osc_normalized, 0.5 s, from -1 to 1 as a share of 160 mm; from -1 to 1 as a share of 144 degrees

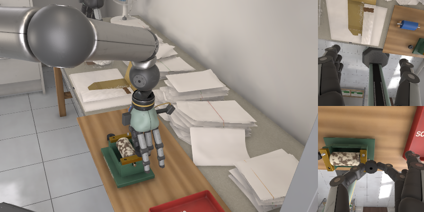R 501 -370 135, -1 0 -100, 4 -100 0, 23, tips 0 -21 144, 23 80 144, 0 19 146, -23 80 145. L 544 133 320, 0 0 -100, 0 -100 0, 126, tips 0 76 145, 23 -74 147, 0 -74 147, -23 -74 147. Base. Camera 175 -1005 726, 43 73 -53, 88 -48 6

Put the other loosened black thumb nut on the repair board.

[-0.134, -0.251, -0.065, -0.005, -0.001, -0.366, 0.88, 0.000, 0.000, 0.000, 0.000, 0.000, 0.000, 0.000, 0.000, 0.000, 0.000, 0.000, 0.000, 0.000, 0.000, 0.000, 0.000, 0.000, 0.000, -1.00, 0.000, 0.000, 0.000, 0.000, 0.000, 0.000, 0.000, 0.000, 0.000, 0.000, 0.000, 0.000, 0.000, 0.000, 0.000]
